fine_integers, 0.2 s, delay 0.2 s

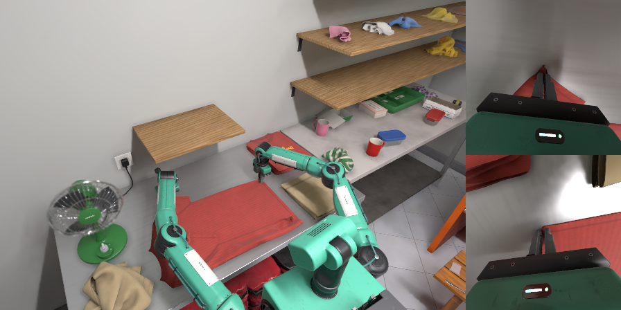R 770 -256 864, -1 0 -100, -100 1 1, 6. L 890 248 867, 38 0 -92, 0 -100 0, 4. Base. Camera -213 467 1974, 69 -38 -61, -48 -88 1
76980,-25621,86433,22080,-22240,-30,641,88982,24774,86699,-30779,77,-6088,362,0,0,0

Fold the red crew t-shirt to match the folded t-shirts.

76745,-25649,86026,22067,-22227,-35,737,89004,24829,86385,-30800,105,-6112,124,20,-3,0
